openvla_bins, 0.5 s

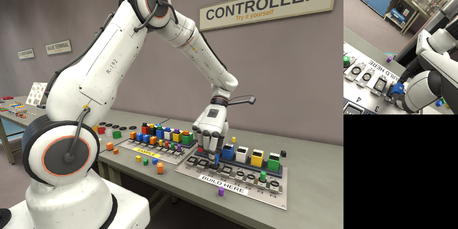R 161 160 637, 3 96 28, -57 25 -78, 11, tips 22 43 176, 23 87 178, 9 64 89, -15 61 80, -31 60 72. Base. Camera 1150, -4 -96 -28

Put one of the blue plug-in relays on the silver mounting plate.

128 144 132 128 128 128 0 128 128 128 128 128 128 128 128 128 128 128 128 128 128 128 128 128 128
